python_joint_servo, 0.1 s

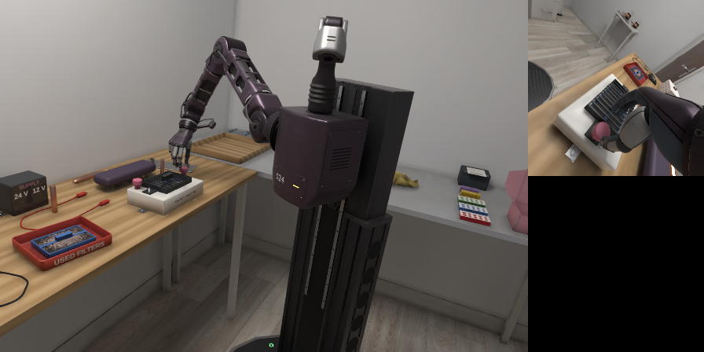R joints 4 129 -86 98 29 56 37, 163 -513 113, 0 0 -100, 81 58 0, 42, tips 12 12 104, 20 67 105, 6 66 105, -8 34 55, -18 33 49. Torso joints 613. Base. Camera 708 638 543, -59 -74 -34, -80 59 11
arm.servo_j([0.071, 2.260, -1.501, 1.718, 0.506, 0.974, 0.640])
arm.gripper.move(0.042)
arm.move_thumb(0.012, 0.012, 0.104)
arm.move_index(0.020, 0.067, 0.105)
arm.move_middle(0.006, 0.066, 0.105)
arm.move_ring(-0.008, 0.034, 0.055)
arm.move_little(-0.018, 0.033, 0.049)
torso.move(0.613)
base.move(0.000, 0.000, 0.000)

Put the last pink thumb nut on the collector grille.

arm.servo_j([-0.024, 2.219, -1.315, 1.613, 0.242, 1.141, 0.541])
arm.gripper.move(0.044)
arm.move_thumb(0.012, 0.011, 0.104)
arm.move_index(0.020, 0.068, 0.105)
arm.move_middle(0.006, 0.067, 0.105)
